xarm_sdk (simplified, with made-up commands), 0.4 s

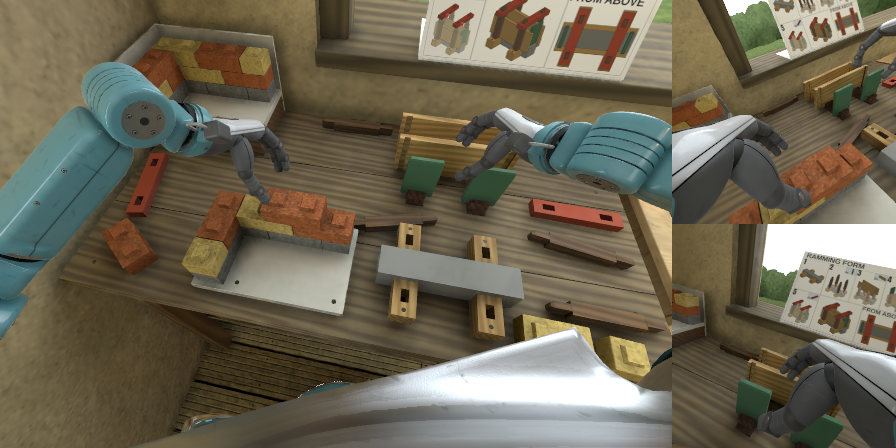R 452 -322 168, 32 38 -86, 89 -44 14, 63, tips 15 8 125, 21 86 125, 4 86 125. L 478 8 163, -29 -31 -91, -88 47 12, 65, tips 16 -7 125, 21 -86 125, 4 -87 126. Base. Camera 129 -17 548, 52 -12 -84, -23 -97 0
right.set_servo_cartesian([451.8, -321.5, 167.6, 171.0, -28.9, 68.2])
right.set_gripper_position(562)
right.move_thumb(15.3, 7.5, 124.6)
right.move_index(21.0, 86.1, 125.4)
right.move_middle(3.9, 85.9, 125.3)
left.set_servo_cartesian([477.6, 8.4, 163.3, 172.7, -23.9, -115.2])
left.set_gripper_position(573)
left.move_thumb(15.6, -6.9, 124.6)
left.move_index(21.1, -86.4, 125.4)
left.move_middle(3.9, -86.8, 125.8)
base.move(0.0, 0.0, 0.0)

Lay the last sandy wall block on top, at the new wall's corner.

right.set_servo_cartesian([416.3, -370.6, 167.0, 171.2, -28.7, 67.9])
right.set_gripper_position(564)
right.move_thumb(15.3, 7.2, 125.0)
right.move_index(21.0, 85.9, 125.5)
right.move_middle(3.9, 86.6, 125.3)
left.set_servo_cartesian([507.4, 39.2, 167.0, 174.3, -15.1, -121.7])
left.set_gripper_position(568)
left.move_thumb(15.7, -6.3, 124.7)
left.move_middle(3.9, -86.5, 125.8)
